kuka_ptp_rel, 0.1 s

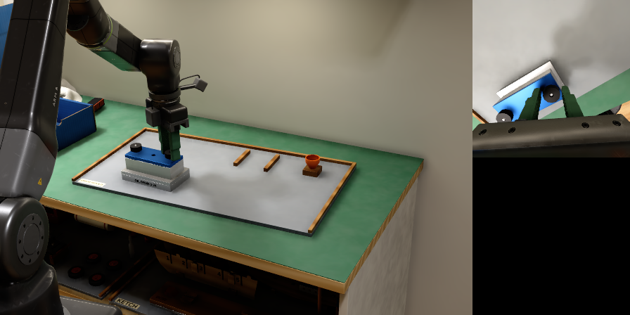R joints -5 49 73 0 58 42, 635 -18 90, 0 0 -100, -61 -79 0, 34. Torso joints 467. Camera -561 -582 720, 85 29 -44, 30 -95 -4

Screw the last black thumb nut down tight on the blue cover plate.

PTP_REL {A1 0.26, A2 0.01, A3 -0.16, A4 0.55, A5 0.23, A6 -12.59}
